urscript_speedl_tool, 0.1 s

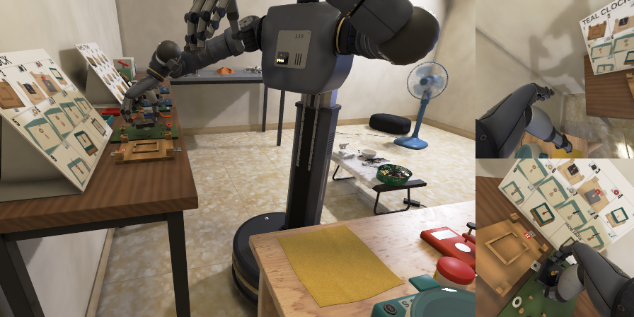R -293 244 839, 1 100 0, -88 0 -48, 50, tips 15 11 124, 23 77 125, 7 77 125, -10 42 56, -22 42 50. L -35 13 525, 0 100 0, 69 0 72, 96, tips 15 12 123, 21 -106 124, 4 -106 125, -13 -107 122, -28 -104 102. Base. Camera 1166, 1 40 92, 100 -2 0

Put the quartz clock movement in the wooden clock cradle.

speedl(in_tool([0.054, -0.001, -0.003, -0.04, 0.00, 0.72]), a=5) # right
rq_move(160) # right
set_thumb([0.000, 0.000, 0.000]) # right
set_index([0.000, 0.000, 0.000]) # right
set_middle([0.000, 0.000, 0.000]) # right
set_ring([0.000, 0.000, 0.000]) # right
set_little([0.000, 0.000, 0.000]) # right
speedl(in_tool([0.000, 0.000, 0.000, 0.00, 0.00, 0.00]), a=5) # left
rq_move(0) # left
set_thumb([0.000, 0.000, 0.000]) # left
set_index([0.000, 0.000, 0.000]) # left
set_middle([0.000, 0.000, 0.000]) # left
set_ring([0.000, 0.000, 0.000]) # left
set_little([0.000, 0.000, 0.000]) # left
set_base([0.000, 0.000, 0.00])
